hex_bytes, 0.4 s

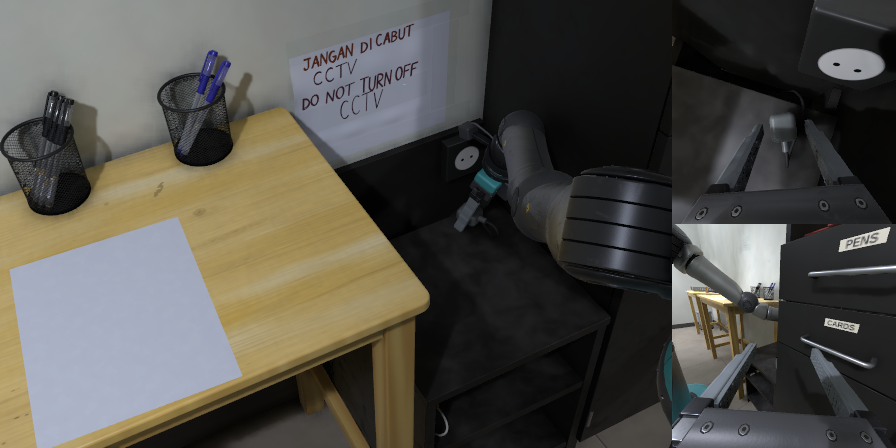R 630 688 747, -95 7 32, 32 4 95, 80. L 186 957 1025, -25 94 23, 66 -1 75, 60. Camera 994, -4 69 73, 100 6 0

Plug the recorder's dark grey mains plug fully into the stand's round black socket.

8008008008008008000008028008017E97F57FDCE2
